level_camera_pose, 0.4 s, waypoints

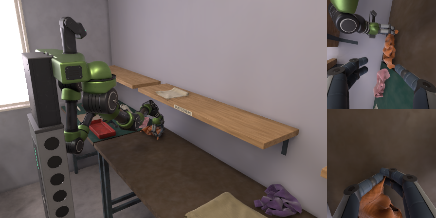R -34 791 1687, 4 99 -14, -84 -5 -55, 0, tips 0 -5 142, 12 5 144, -12 7 145. L -282 676 1705, 89 31 34, -23 94 -26, 59, tips 0 39 146, 12 -38 146, -12 -38 147. Base. Camera 1607, 0 33 94, 100 0 0
R492698672504599486416495445000t500500500i500500500m500500500 L430669676589531534477594474059t500500500i500500500m500500500 B500500500

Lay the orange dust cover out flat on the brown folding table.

R491697671504599486416496445000t500503498i500498499m500494498 L429668675589531534477594475060i500501500 B409468500
